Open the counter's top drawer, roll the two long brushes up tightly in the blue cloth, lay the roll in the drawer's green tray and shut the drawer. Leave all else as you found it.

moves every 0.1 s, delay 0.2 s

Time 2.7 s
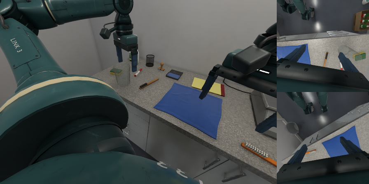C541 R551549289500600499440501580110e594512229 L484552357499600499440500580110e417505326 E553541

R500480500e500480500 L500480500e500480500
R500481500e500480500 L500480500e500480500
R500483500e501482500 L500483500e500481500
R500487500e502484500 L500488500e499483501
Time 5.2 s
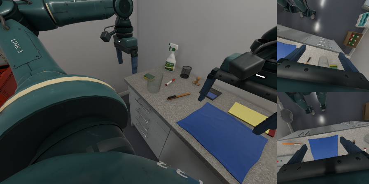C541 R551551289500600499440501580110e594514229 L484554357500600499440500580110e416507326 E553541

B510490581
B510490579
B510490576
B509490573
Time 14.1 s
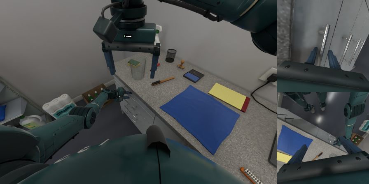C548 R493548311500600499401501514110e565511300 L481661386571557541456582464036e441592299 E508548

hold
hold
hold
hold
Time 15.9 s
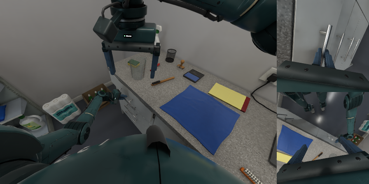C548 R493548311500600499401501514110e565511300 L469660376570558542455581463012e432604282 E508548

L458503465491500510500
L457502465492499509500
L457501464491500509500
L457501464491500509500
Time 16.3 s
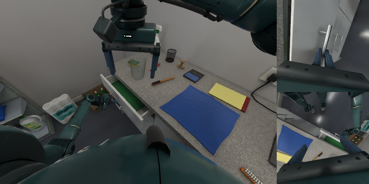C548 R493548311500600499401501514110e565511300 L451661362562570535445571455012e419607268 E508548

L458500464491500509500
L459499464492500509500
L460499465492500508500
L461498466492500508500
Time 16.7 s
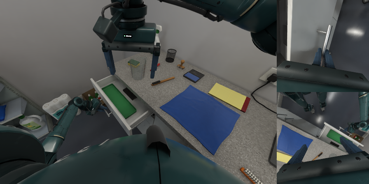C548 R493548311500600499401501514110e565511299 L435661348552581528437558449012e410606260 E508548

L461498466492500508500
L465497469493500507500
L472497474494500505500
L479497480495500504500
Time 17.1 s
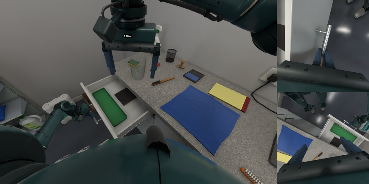C548 R493548311500600499401501514110e565511299 L418661334542588520431546444012e400603250 E508548

L483497483495500503500
L488497487496500502500
hold
hold
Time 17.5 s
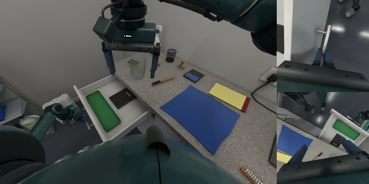C548 R493548311501600499401501514110e565511299 L408661326536592515428537441012e394599244 E508548

hold
L501499500500500500500
hold
hold
hold
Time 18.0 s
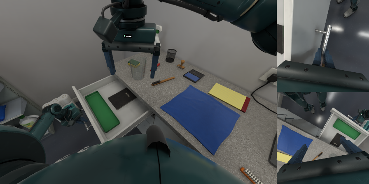C548 R493548311501600499401501514110e565511300 L408661326536592514428537441012e394599244 E508548

L500500500
hold
hold
hold
L500500500500500500516
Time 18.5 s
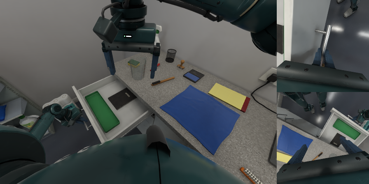C548 R493548311500600499401501514110e565511300 L408661326536592514428537441012e394599245 E508548

hold
hold
hold
hold
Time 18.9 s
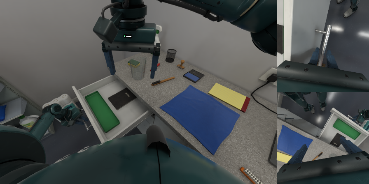C548 R493548311500600499401501514110e565511300 L408661326536592514428537441028e394599245 E508548

L499492499
L496480497499500499500
L492467494
L489456492500501500500
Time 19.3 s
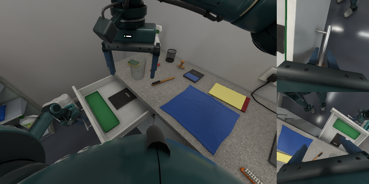C548 R493548311500600499401501514110e565511300 L407657326536592514428537441028e393598244 E508548

L493449491501502499500
L500447491501504499520
L511449493501505499500
L522451497501504499500
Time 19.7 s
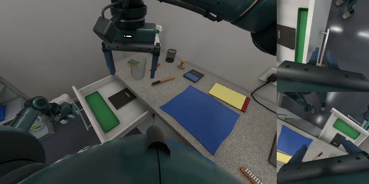C548 R493548311500600499401501514110e565511300 L404637322537592514427538443032e386592240 E508548

L532457501500503499500
L539463506500503499500
L543467508500503499500
L544468509501503499500e495492529
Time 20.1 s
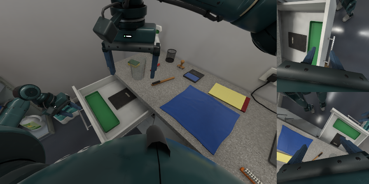C548 R493548311501600499401501514110e565511300 L416618322538591513424539447048e384589244 E508548

L544468509e493487533
L544468508501502499500
L545468509501502499500e501488541
L545468509501502499500e505486545
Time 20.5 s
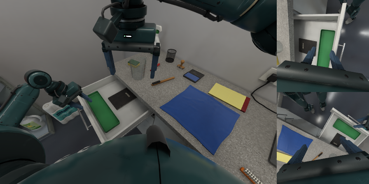C548 R493548311501600499401501514110e565511300 L433606325539591513423540450048e382586254 E508548

L544468509500502499500e508485546
L545468509500503498500e511481547
L545468509e516481547
L544468509501502499500e521482546
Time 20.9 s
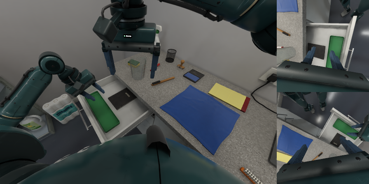C548 R493548311501600499401501514110e565511300 L455590329540591512421540453048e385578279 E508548

L538472508501502499500e522483539
L529478506501502499500e516485528
L518487503e509489516
Le503495506
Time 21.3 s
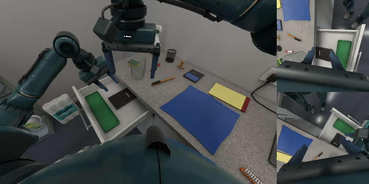C548 R493548311501600499401501514110e565511300 L469580332540591512420541456048e392573293 E508548

L502499500
L500500500
hold
B501500495
B503500482
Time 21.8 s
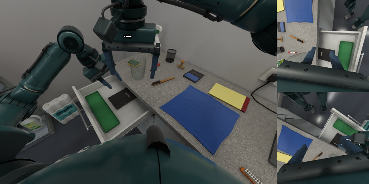C548 R493548311501600499401501514110e565511300 L473577333541590512420542456048e395570297 E508548

B505500466
B508500451
B510500440
B511500433
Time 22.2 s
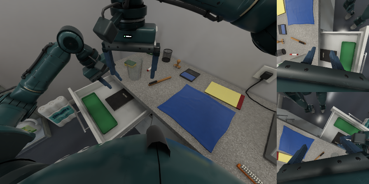C548 R493548311501600499401501514110e565511300 L473577333541590512420542457048e395570297 E508548

B510500432
B510500437
B508500447
B506500460
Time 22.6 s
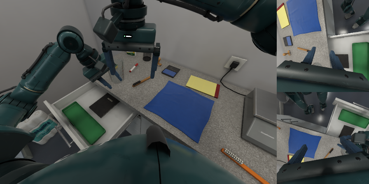C548 R493548311500600499401501514110e565511300 L473577333541590512420542456048e395570297 E508548

B504500476
B502500489
B502502487
B504504473
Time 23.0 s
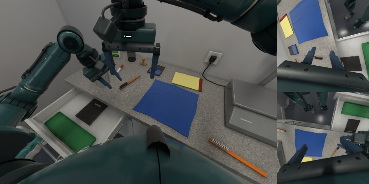C548 R493548311500600499401500514110e565511300 L472577333541591512420542456048e395570297 E508548

B507506455
B510508442
B511509435
B512509433
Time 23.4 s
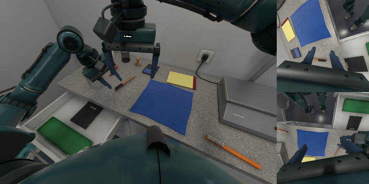C548 R493548311501600499401501514110e565511300 L473577333541590512420542457048e395570297 E508548

B511509435
B509508443
B507506455
B505504471
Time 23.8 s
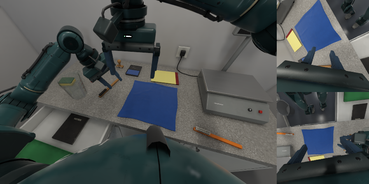C548 R493548311500600499401500514110e565511300 L473577333541590512420542456048e395570297 E508548

B502502488
hold
hold
hold
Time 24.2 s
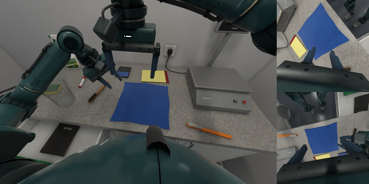C548 R493548311500600499401500514110e565511300 L472577332541591512420542456048e395570297 E508548

hold
hold
hold
R509506499500504500460e511496497 L493505506499500502500
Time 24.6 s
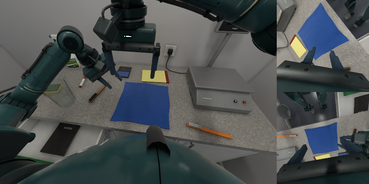C548 R493548311500600499401501514110e565511300 L473577333541590512420542457048e395570297 E508548

R520512499500510500460e523494494 L485511513497500504500
R534520499499517500460e536501492 L475519522495499507500e492491498
R544527498499522500460e544510491 L467525529494499510500e490487500
R550531497498524499460e549514487 L463526531494499510500
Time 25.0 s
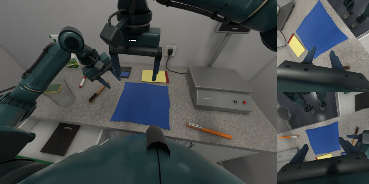C548 R497551311501600499402501521097e570510299 L470580335539592510419539456048e394569297 E508548

R552531496498525499500e550516483 L465524529495501510500
R552532495499526499500 L470521524498509509500
R552532494499526499500 L476517519500519508500
R551532493499526500500 L479515517501524507500
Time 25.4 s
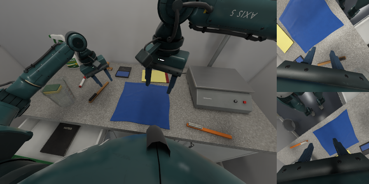C548 R517563309501600497415502553061e590515293 L455590348525597502415523453048e392565297 E508548

R551531493499526500500 L479514517501525506500
R549530493500526499500 L479514516501525506500
R547529493500526499500 L480514516501525507500
R546529492501526499500 L480514516501525507500
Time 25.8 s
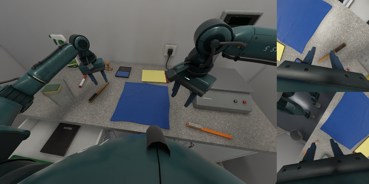C548 R539577306500600496442503582048e610524280 L445597356514599496402513482048e394564300 E508548

R547529492501526499500 L480514517501525506500
R547529491501526499500 L481512515501523505500
R546529491501526499500 L485510512501519505500
R546528491502526499500 L491506506501511503500
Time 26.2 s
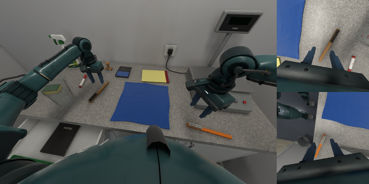C548 R562591302499600497483502598048e626533258 L435604364502600493403504524048e398562303 E508548

R543527490501525499500
R535522491501520499500 L499500500
R524515494501513499500
R513507498500507499500
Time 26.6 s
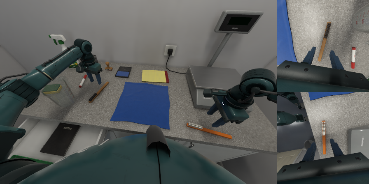C548 R579602298500600499517501599048e630537244 L432606366498600494407500537048e398561304 E508548

R504502500
hold
hold
R500508500501501500500 L499508500
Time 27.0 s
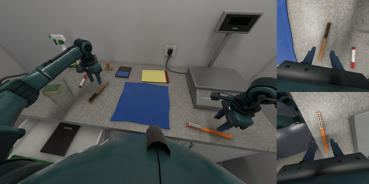C548 R586606297501600499530500596048e631538238 L432606366498600494407500537048e398561304 E508548

R501517501501502500500 L498517500500501500500
R502528501500503500500 L496529499
R502535501500503500500 L496536499500501500500
R501535501 L497536499
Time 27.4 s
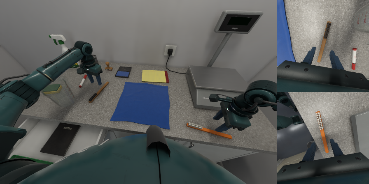C548 R586610297501600500531500595048e631539239 L431610366498600494407500537048e398562303 E508548

R500531500e498505509 L498531499
R500523500 L499523499
R501514500 L500515499
R500507500 L500508499
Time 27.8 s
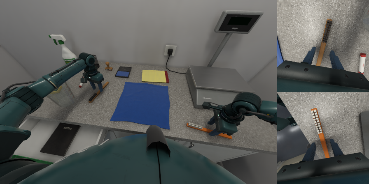C548 R587626297501600500533500594048e630543243 L430626366498600494407500538048e399568301 E508548

R500502500
L500500500
R500500500500500500460 L500499500500500501460
R500500500500500500460 L500500500500500501460
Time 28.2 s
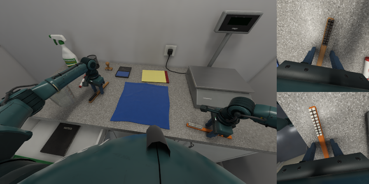C548 R587629297501600500533500594048e630543244 L430629365498600494408500538048e399569301 E508548

R500500500500500500460 L500500500500500500460
R500500500500500500465 L500500500500500500464
hold
hold
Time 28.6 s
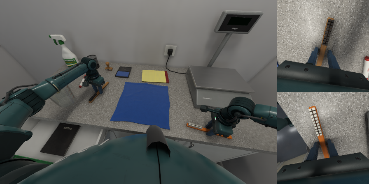C548 R587629297501600500533500594026e630543244 L430629365497600494408500538027e399569301 E508548

hold
hold
L500490500
L501480500
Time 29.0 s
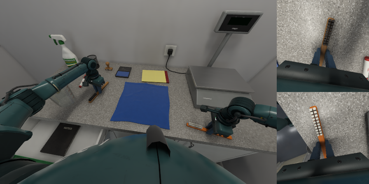C548 R587629297501600500533500594017e630543244 L430629365497600494408499538017e399569301 E508548

L506472498500498499500e495488503
L514470495500493499500
L523478492500485500500
L530489490499478500500
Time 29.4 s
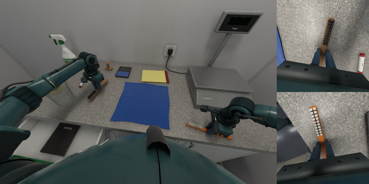C548 R587628297501600500533500594017e630543244 L432620365498600494407500536017e398566301 E508548

L535496488499474500500
L538498487500473500500
L539499486500473500500
L539499487500474499500
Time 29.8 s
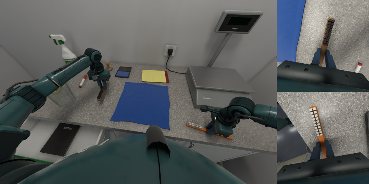C548 R587628297501600500533500594017e630543243 L445615360499600494400500503017e401567303 E508548

L539499487500474499500
L539499487500473500500
L539500487500473500500
L539500487500473500500e518505506
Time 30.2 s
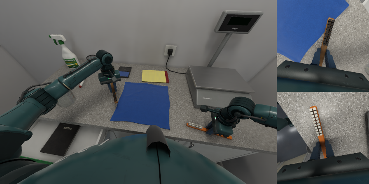C548 R587628297501600500533500594017e630543244 L462614354502600495406500465017e407572304 E508548

L539499487500474499500e517500508
L539498487500474499500e520501507
L538499487500473500500e521500507
L538499488500473500500e522500507
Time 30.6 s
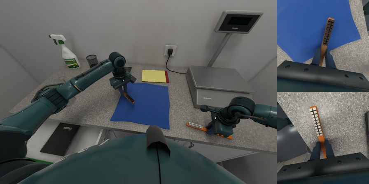C548 R587628297501600500533500594017e630543243 L481614348505600496431500428017e418575307 E508548

L538499487500473499500e525505505
L538500487500474499500e528508502
L534504489500476500500
L528511491500479500500
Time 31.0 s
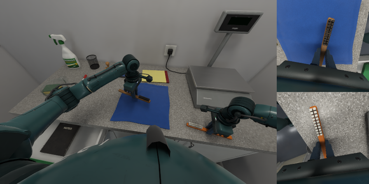C548 R587628297501600500533500594017e630543243 L497614342506600498464500407017e429577309 E508548

R500500500 L517522494500487500500
L507530497
L502527499
L500519500
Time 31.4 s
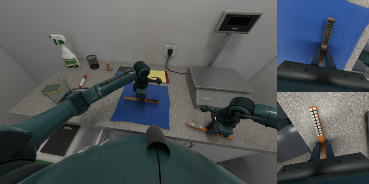C548 R587628297501600500533500594017e630543244 L505622339506600499484500401017e436582307 E508548

L500509501
hold
hold
R500488500 L499490500500500500515
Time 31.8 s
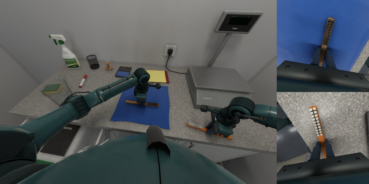C548 R587628297501600500533500594017e630543244 L505627339506600499484500401017e436583306 E508548

R498476501 L496479499500500500509
R489468505502499499500 L484473496
R477468510503499499500 L470474491500500501500e472493501
R463478517505498498500 L456480487e460495495
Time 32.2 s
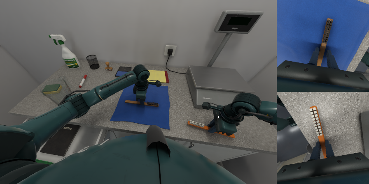C548 R586622297501600501533499594017e630542242 L504621339506600499484500401026e435582307 E508548

R454491521507497498500 L446487483500499502500e452498487
R450498523508497498500 L442492482e444490485
R449498523508497499500e476502550 L442493481499500502500e442483483
R449498522507497498500 L441492481499500502500e445482477
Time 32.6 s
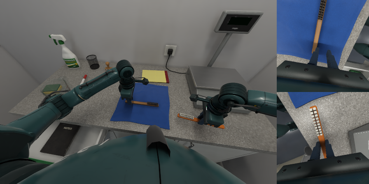C548 R570614305504599509530490595017e627541254 L484613333504600500485501401026e419580304 E508548

R449498522508497498500 L441492481500500502500
R449498522508497498500 L443492482500500502500
R449497521508496499500 L447492483
R449497521508496499500 L458494486499500502500
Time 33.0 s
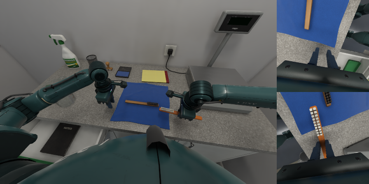C548 R548613315506598521525478594017e615543275 L459610325502600501485501401026e395573294 E508548

R449498520508497498500 L471496490
R449498520508497498500 L486498496
R449498520508497498500 L495500499
R451502519508496498500
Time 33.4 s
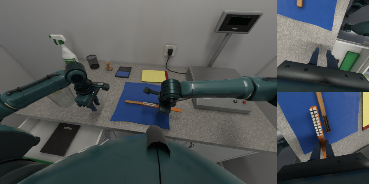C548 R523612325508594534519466592017e591546295 L443608320500600500485500401026e379564282 E508548

R456508517507497499500 L500500500
R473521512505498500500
R490531507502499500500e486515501
R500529505e495511499
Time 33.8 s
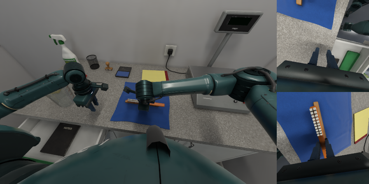C548 R505615332509590542515457589017e576548301 L443608320500600500485500401026e379564282 E508548

R501518505
R501509503
hold
hold
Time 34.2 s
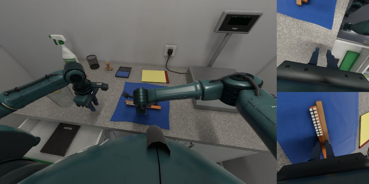C548 R504625334508590543514456589017e572554301 L443608320500600500485500401026e379564282 E508548

hold
R500491496500500500514 L503501500500508501500
R500483490499500500509 L505503500500517501500
R506481481496500501500 L508504500500523502500
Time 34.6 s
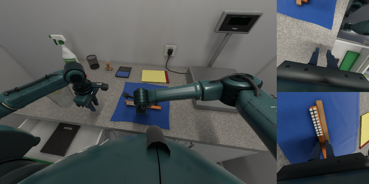C548 R505625334508590543514456589018e572554301 L443608320500600500483500401026e379564282 E508548

R515485472491500502500 L509504499500526502500
R526494466485500503500 L509503499500526502500
R534504462481500503500 L509503500500527502500
R537509460480500503500 L509504499500527503500
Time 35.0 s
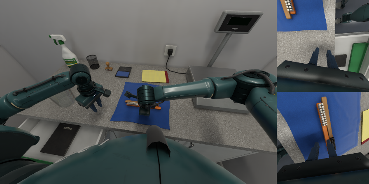C548 R509618324506594535515465592026e577550300 L446610320497600500450499413026e382566284 E508548

R535508462480500503500 L509504499500527503500
R527506470484499503500 L509504500500527502500
R519504479489499502500 L509504499500527502500
R510503488494500501500 L509504499500526502500
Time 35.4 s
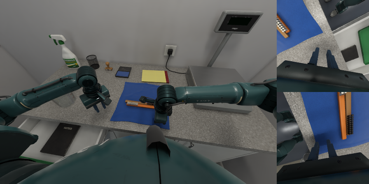C548 R525621307501600505516495599026e597551291 L451611320494600502417496444026e386568289 E508548

L509504499500527503500e506499508
L509504499500527503500e506498508
L509504499500527502500
L510504498499527502500
